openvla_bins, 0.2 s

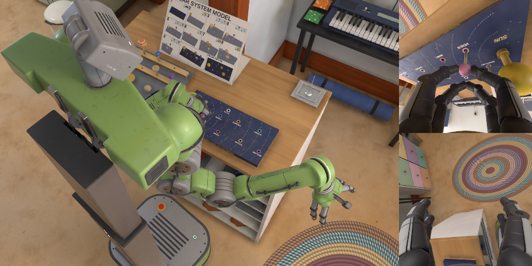R 436 230 1229, 45 49 75, -67 74 -8, 126, tips 18 -74 147, 18 74 147, -18 74 147, -18 -74 147. L 21 -83 1578, 45 26 86, -49 -73 48, 17, tips 18 15 146, 18 -18 146, -18 -3 146, -18 7 146. Base. Camera 2260, -3 -52 -85

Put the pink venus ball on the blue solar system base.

128 128 128 128 128 128 255 128 128 128 128 128 128 128 128 128 128 128 128 130 128 128 128 128 128 6 128 128 128 128 128 128 128 128 128 128 128 128 128 128 128
